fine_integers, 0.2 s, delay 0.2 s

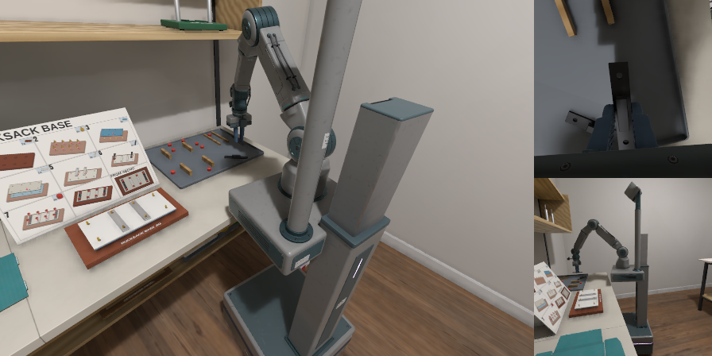R 559 -55 70, 0 0 -100, -3 -100 0, 19. Base. Camera -376 513 593, 64 -53 -56, -59 -80 8
55893,-5513,6974,-31388,489,-58,1870,0,0,0

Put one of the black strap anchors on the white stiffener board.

50144,5262,7713,-31378,-424,-15,0,0,0,6
